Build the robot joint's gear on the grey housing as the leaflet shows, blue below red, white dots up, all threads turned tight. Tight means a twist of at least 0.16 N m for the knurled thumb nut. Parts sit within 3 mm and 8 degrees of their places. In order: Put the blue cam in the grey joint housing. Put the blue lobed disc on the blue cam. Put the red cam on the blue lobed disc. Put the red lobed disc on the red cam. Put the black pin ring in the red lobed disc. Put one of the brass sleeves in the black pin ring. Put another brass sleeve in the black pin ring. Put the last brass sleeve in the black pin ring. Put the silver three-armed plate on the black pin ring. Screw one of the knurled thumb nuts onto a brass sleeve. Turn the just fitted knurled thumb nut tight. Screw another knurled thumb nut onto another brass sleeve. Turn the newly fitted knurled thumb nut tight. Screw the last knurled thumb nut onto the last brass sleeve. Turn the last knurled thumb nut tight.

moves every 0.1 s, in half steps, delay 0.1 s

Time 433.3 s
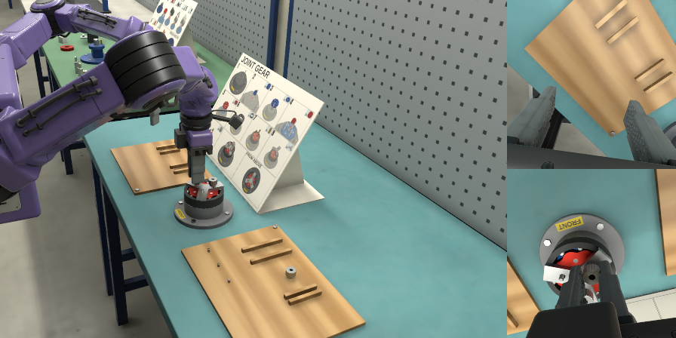C529 R475641489500600500475500597019e466553412 L433629541500600500592500461076e365575590

R502500502500676500500
R502500502500676500500
R502500500500674500500
R502500500500674500500e485478513
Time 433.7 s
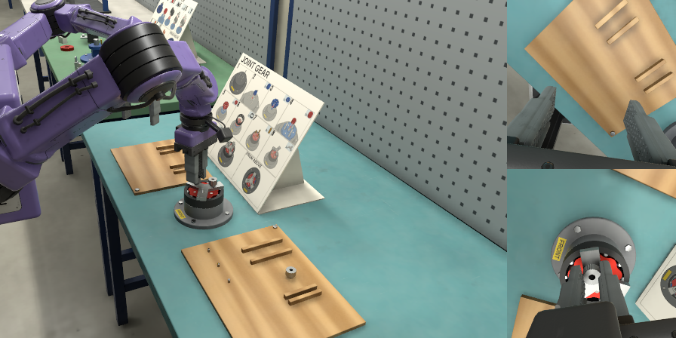C529 R475641489500600500561500580019e464551414 L433629541500600500592500461076e365576590

R502500500500674500500
R500500500500666500500
R500500500500624500500
R500500500500576500500
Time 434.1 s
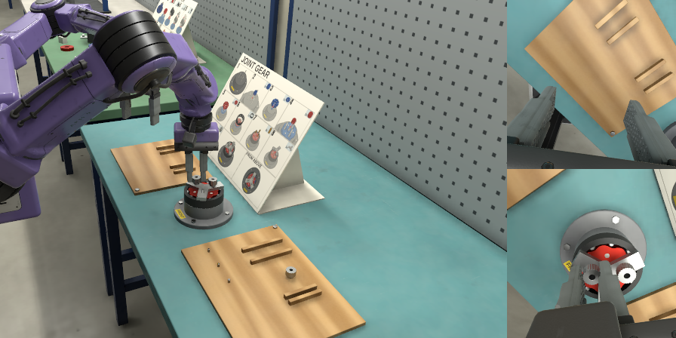C529 R475641489500600500600500504019e462548415 L433629541500600500592500461076e365575590

hold
hold
hold
hold
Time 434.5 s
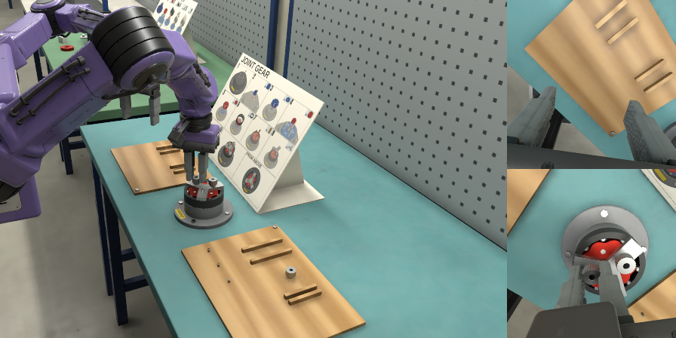C529 R475641489500600500598500481019e461547416 L433629541500600500592500461076e365575590

hold
R500500500500450500510
R500500500500400500505
R500500500500356500500
R502500500500336500500
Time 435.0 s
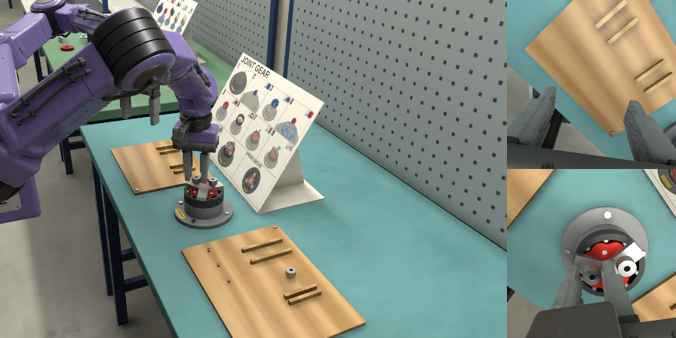C529 R475641489500600500600500498024e462547416 L433629541500600500592500461076e365575590

R500500500500330500500
R500500500500328498500
R500498500500326498500
R500500500500326498500e506510495
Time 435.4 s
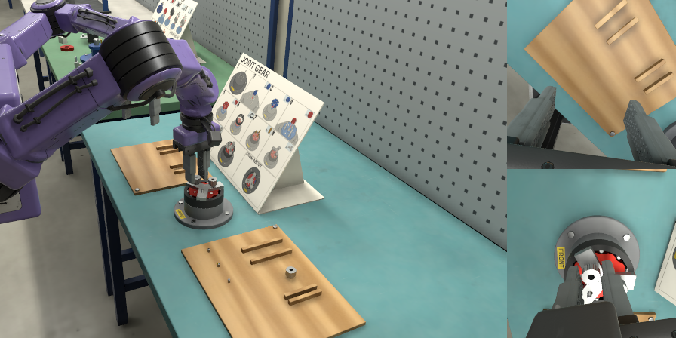C529 R475641489500600500567500574024e464551414 L433629541500600500592500461076e365575590

R500500500500326500500
R500500500500326500500
R500500500500326500500
R500500498500326500500
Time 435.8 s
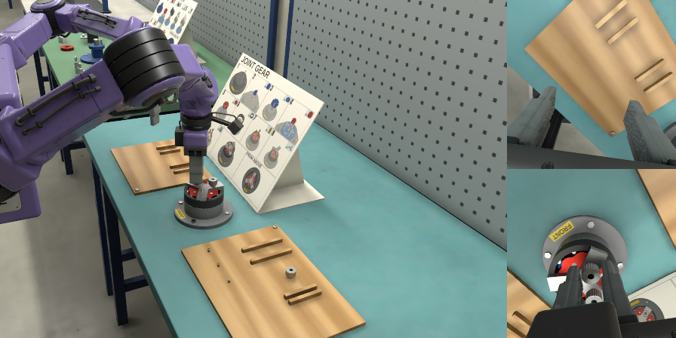C529 R475641489500600500484500599024e466553413 L433629541500600500592500461076e365575590

R500500500500326500500
R500500500500326500500
R500500500500326500500
R500500500500326500500
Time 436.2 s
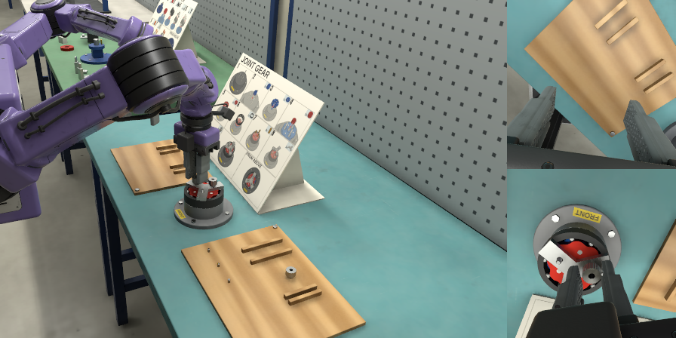C529 R475641489500600500413500549024e467555412 L433629541500600500592500461076e365575590

R500498500500326500500e502504496
R500500498500326500500
R500500500500326500500
R500500500500326500500
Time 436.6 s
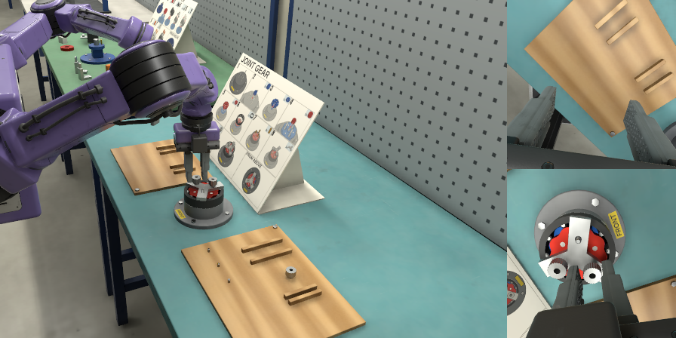C529 R475641489500600500407500463024e468556411 L433629541500600500592500461076e365575590

R498500500500326500500
R500500500500326500500
R500500500500326500500
R500500500500326500500
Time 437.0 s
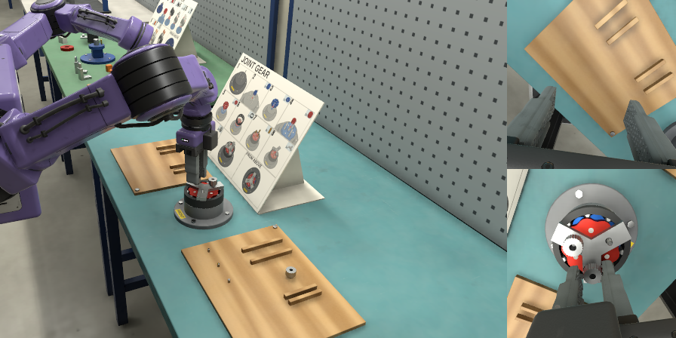C529 R475641489500600500471500404024e468557411 L433629541500600500592500461076e365576590

R500500500500326500500
R500500500500342500488e500500500
R500500500500424500500
R498500500500522500500
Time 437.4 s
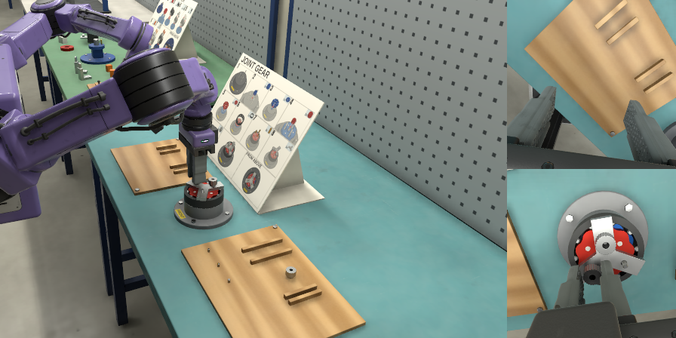C529 R475641489500600500556500417020e469558410 L433629541500600500592500461076e365575590

R500500500500606500500
R500500500500650500500
R498500500500666500490
R498500500500672500500
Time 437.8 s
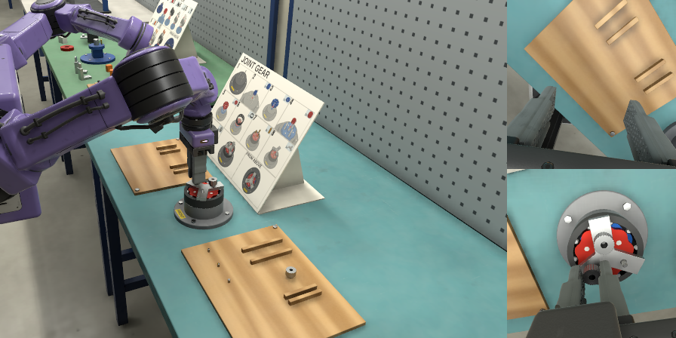C529 R475641489500600500544500410020e469557410 L433629541500600500592500461076e365575590

R498500500500674500500e496492506
R498500502500674500500
R498500502500674500500
R498500502500674500500
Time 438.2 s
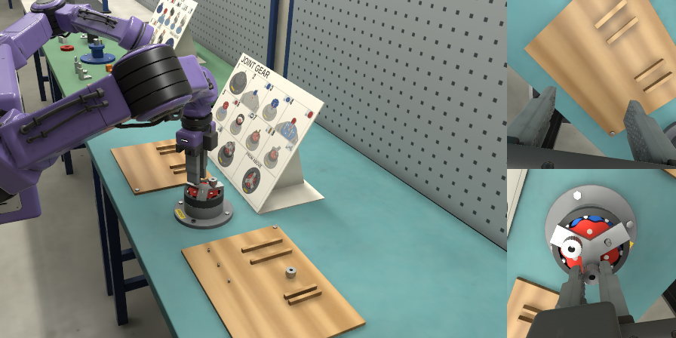C529 R475641489500600500459500409020e468557411 L433629541500600500592500461076e365575590

R500500502500674500500
R500500502502674500500e494490504
R500500502502674500500
R500500502502674500500
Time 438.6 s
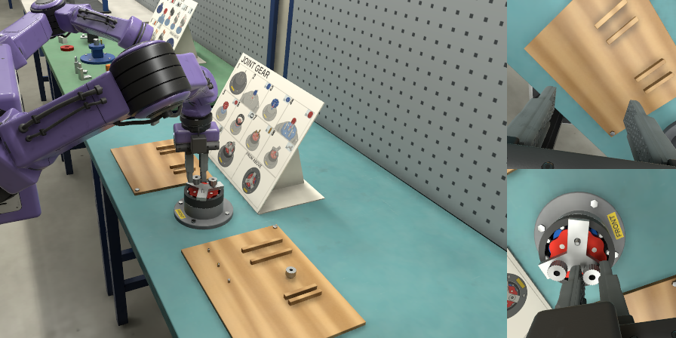C529 R475641489500600499401500486020e468556411 L433629541500600500592500461076e365575590

R500500504500674500500
R500500502500674500500
R502500502500674500500e491486507
R502500502500674500500
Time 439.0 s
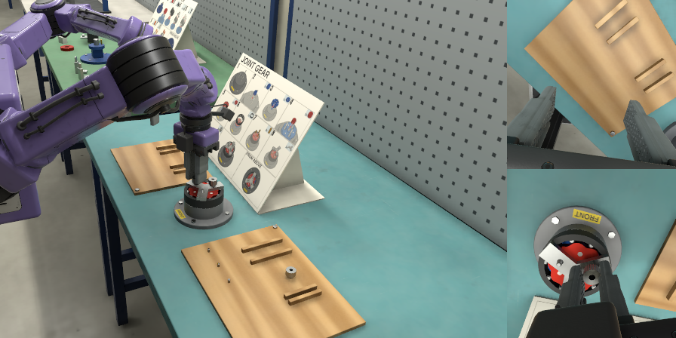C529 R475641489500600500427500569020e467554412 L433629541500600500592500461076e365576590

R502500502500674500500
R502500502500674500500
R502500502500674500500
R502500502500674500500
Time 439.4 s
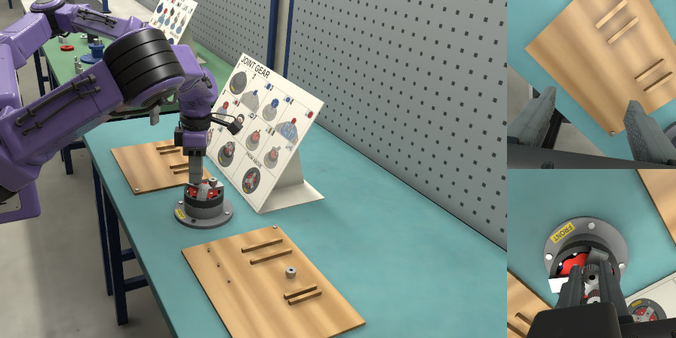C529 R475641489500600500508500600019e465552413 L433629541500600500592500461076e365575590

R502500500500674500500e485480511
R502500500500676500500
R502500500500676500500
R502500500500666500500
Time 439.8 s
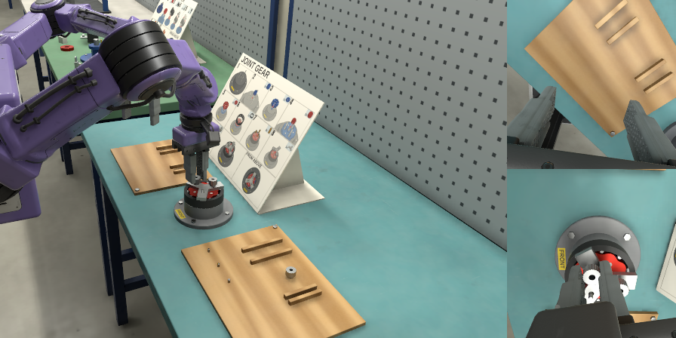C529 R475641489500600500576500565019e464550414 L433629541500600500592500461076e365575590

R502500500500624500500
R500500500500576500500
hold
hold
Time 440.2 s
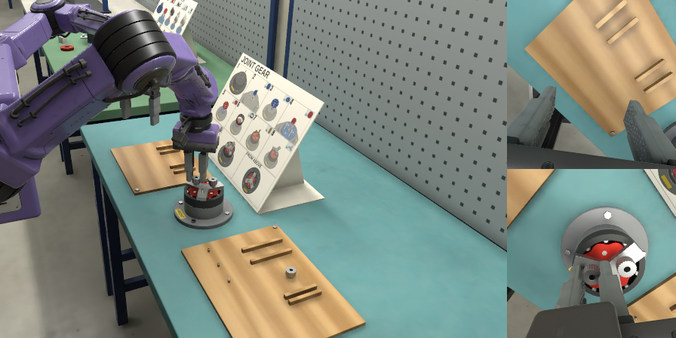C529 R475641489500600501600500490019e462548416 L433629541500600500592500461076e365575590

hold
hold
hold
R500500500498450500510
R500500500498400500505
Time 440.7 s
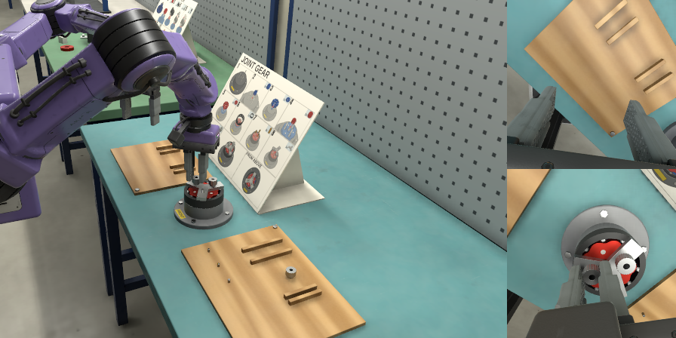C529 R475641489500600501598500481019e462547416 L433629541500600500592500461076e365575590

R500500500500356500500
R500500500500336500500
R500500500500328500500
R500500498500326500500
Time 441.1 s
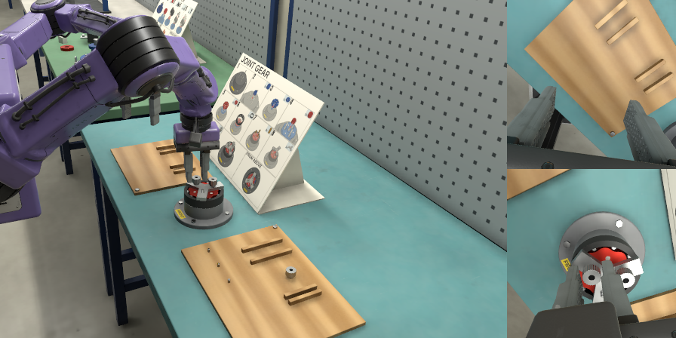C529 R475641489500600500593500537024e464550415 L433629541500600500592500461076e365575590

R500500500500326500500e509512493
R500500500500326500500
R500498500500326500500
R500498500500326500500
